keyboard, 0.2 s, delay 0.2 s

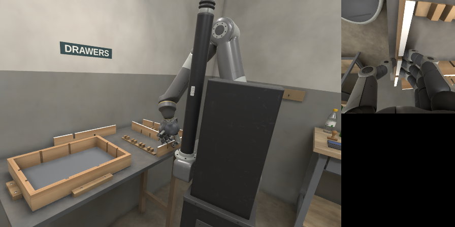R 49 451 967, 17 92 35, -80 -8 59, 3, tips 0 -15 175, 30 12 177, 0 11 177, -30 11 177. Base. Camera 499, 3 27 96, 99 -10 0

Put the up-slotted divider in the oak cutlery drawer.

> r17 x3
